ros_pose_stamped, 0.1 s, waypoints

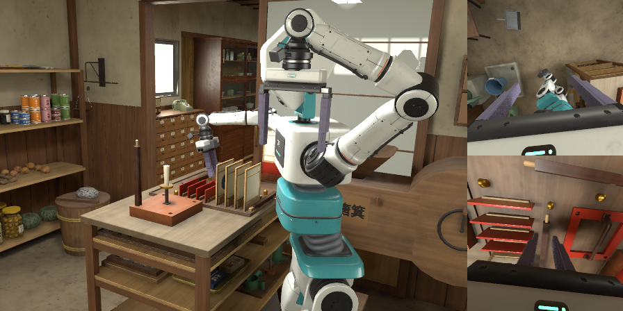R 367 -568 91, -21 10 -97, -54 -84 3, 34. L 179 400 431, 0 0 -100, 87 -50 0, 128. Base. Camera 345 1310 604, -4 -97 -22, -100 3 3
right_pose: {position: {x: 0.3673, y: -0.5684, z: 0.0912}, orientation: {x: -0.952, y: 0.282, z: 0.114, w: 0.021}}
right_gripper: {position: 0.0341}
left_pose: {position: {x: 0.1794, y: 0.3998, z: 0.4311}, orientation: {x: 0.866, y: 0.499, z: -0.001, w: 0.002}}
left_gripper: {position: 0.1280}
base: {forward: 0.0000, left: 0.0000, turn_left: 0.000}

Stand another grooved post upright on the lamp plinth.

right_pose: {position: {x: 0.3636, y: -0.5696, z: 0.0679}, orientation: {x: -0.957, y: 0.262, z: 0.123, w: 0.034}}
left_pose: {position: {x: 0.1793, y: 0.3999, z: 0.4311}, orientation: {x: 0.867, y: 0.498, z: -0.001, w: 0.000}}
